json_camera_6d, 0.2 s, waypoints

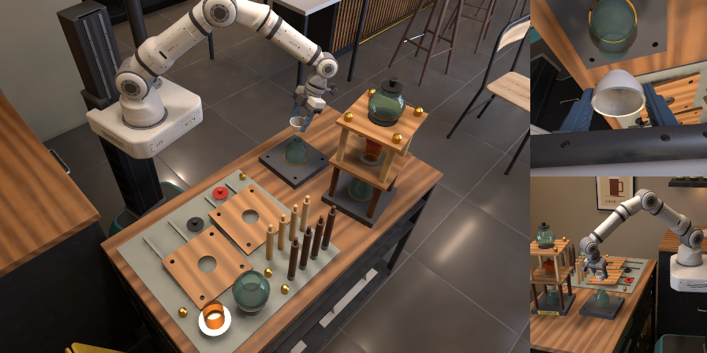R 114 -186 1372, -36 78 52, 53 63 -57, 56. Camera 1082, 2 -68 -73
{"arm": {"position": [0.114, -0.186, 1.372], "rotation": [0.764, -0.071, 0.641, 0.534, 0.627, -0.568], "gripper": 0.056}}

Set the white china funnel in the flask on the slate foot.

{"arm": {"position": [0.131, -0.198, 1.379], "rotation": [0.765, -0.073, 0.639, 0.534, 0.627, -0.567], "gripper": 0.046}}
